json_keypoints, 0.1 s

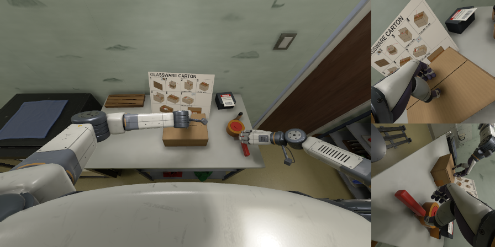R 426 -358 99, 50 1 -86, -3 100 0, 53, tips 15 13 125, 21 80 125, 4 81 125, -12 81 122, -28 83 109. L 521 -11 120, 1 -1 -100, -99 13 -1, 35, tips 16 -23 124, 21 -73 125, 4 -74 125, -12 -76 122, -28 -78 109. Base. Head 0 57. Camera 118 0 746, 54 0 -84, 0 -100 0
{"right": {"points": [365.4, -359.1, 202.8, 426.7, -393.9, 99.0, 424.8, -321.1, 99.1], "thumb": [15.1, 12.6, 124.7], "index": [20.7, 79.6, 125.3], "middle": [4.3, 81.2, 125.5], "ring": [-12.4, 81.1, 121.5], "little": [-27.7, 82.8, 109.1]}, "left": {"points": [519.8, -9.4, 240.5, 493.2, -6.9, 120.3, 547.9, -14.2, 120.7], "thumb": [15.5, -23.1, 123.7], "index": [20.8, -72.9, 125.0], "middle": [4.4, -73.8, 125.0], "ring": [-12.3, -76.2, 121.9], "little": [-27.7, -77.8, 109.3]}, "base": [0.0, 0.0, 0.000], "head": [0.000, 1.000]}

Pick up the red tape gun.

{"right": {"points": [366.5, -359.1, 190.8, 427.6, -391.5, 87.0, 425.9, -323.5, 87.0], "thumb": [15.1, 18.6, 124.7], "index": [20.7, 77.6, 125.3], "middle": [4.3, 80.8, 125.4], "ring": [-12.4, 78.1, 121.5], "little": [-27.7, 79.8, 109.1]}, "left": {"points": [518.0, -9.2, 235.2, 488.5, -5.7, 115.1, 548.1, -13.8, 115.3], "thumb": [15.0, -19.9, 124.2], "index": [20.9, -74.0, 125.0], "middle": [4.4, -74.5, 124.7], "little": [-27.6, -77.8, 109.3]}, "head": [0.001, 1.000]}
